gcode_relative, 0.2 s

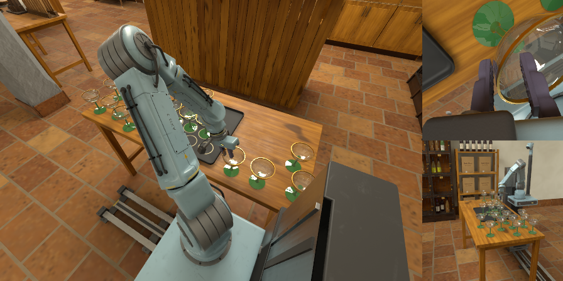R 140 -303 93, -38 7 -92, -91 15 39, 27. Base. Camera -23 117 706, 31 -57 -76, -88 -48 0

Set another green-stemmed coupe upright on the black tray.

G91 G1 X0.7 Y0.6 Z-2.2
